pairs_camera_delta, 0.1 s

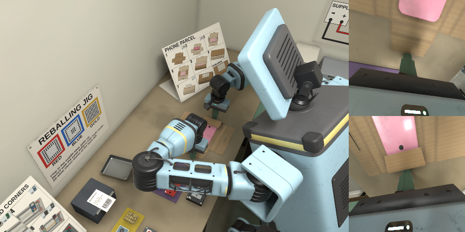R 202 4 1376, 0 69 72, -89 -34 32, 0. L 81 178 1226, -1 70 71, 89 33 -32, 0. Base. Camera 1017, 0 -69 -72

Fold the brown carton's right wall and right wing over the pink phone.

R: position x=-4 y=+3 z=-5 rotation rx=-0.4 ry=-0.1 rz=+0.1 grip=+1 | L: position x=+1 y=+1 z=+3 rotation rx=+0.2 ry=+0.2 rz=-0.1 | base forward=+0 left=+0 turn_left=+0.0
